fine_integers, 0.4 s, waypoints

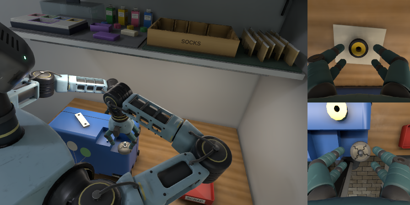R 364 -49 241, 15 5 -99, 35 -94 0, 55, tips 19 -36 131, 19 35 131, -19 35 131, -19 -35 131. L 610 204 72, 15 5 -99, 34 -94 0, 57, tips 19 37 131, 19 -37 131, -19 -37 131, -19 37 131. Base. Camera -38 -393 774, 72 41 -56, 53 -84 8
36418,-4909,24057,-30578,-5494,-2493,5505,1858,-3591,13078,1857,3534,13089,-1857,3534,13089,-1857,-3532,13089,60987,20423,7159,-30619,-5411,-2441,5706,1855,3671,13123,1857,-3655,13098,-1857,-3656,13097,-1857,3716,13091,0,0,0

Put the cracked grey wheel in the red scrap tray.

36890,-5214,20604,-30572,-5492,-2495,5547,1858,-3610,13079,1857,3570,13091,-1857,3569,13091,-1857,-3566,13092,61236,20476,2605,-30618,-5415,-2435,5778,1855,3619,13113,1857,-3665,13082,-1857,-3666,13081,-1857,3747,13092,6,-1,1
